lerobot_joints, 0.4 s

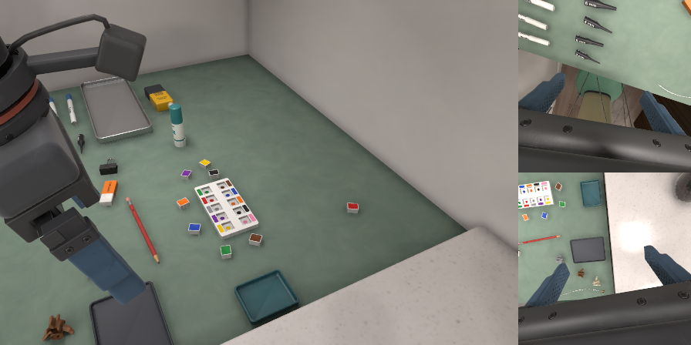R joints 3 99 -15 134 76 -64 47, 545 -485 1138, 26 0 -96, 0 -100 0, 110. L joints 126 10 -145 140 79 -34 118, 441 51 1056, 0 0 -100, 0 -100 0, 110. Torso joints 850. Camera 532 -742 1376, 43 66 -62, 84 -54 0
{"right_j1.pos": 2.7, "right_j2.pos": 99.1, "right_j3.pos": -15.3, "right_j4.pos": 133.7, "right_j5.pos": 76.0, "right_j6.pos": -63.7, "right_j7.pos": 46.7, "right_grip.pos": 100, "left_j1.pos": 125.5, "left_j2.pos": 9.7, "left_j3.pos": -145.3, "left_j4.pos": 139.7, "left_j5.pos": 79.3, "left_j6.pos": -33.5, "left_j7.pos": 117.6, "left_grip.pos": 100, "t1.pos": 849.7}

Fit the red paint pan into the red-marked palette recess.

{"right_j1.pos": 4.7, "right_j2.pos": 83.7, "right_j3.pos": -9.0, "right_j4.pos": 131.4, "right_j5.pos": 71.5, "right_j6.pos": -80.0, "right_j7.pos": 46.2, "right_grip.pos": 96, "left_j1.pos": 125.6, "left_j2.pos": 9.7, "left_j3.pos": -145.2, "left_j4.pos": 139.7, "left_j5.pos": 79.6, "left_j6.pos": -33.5, "left_j7.pos": 117.4, "left_grip.pos": 100, "t1.pos": 848.9}
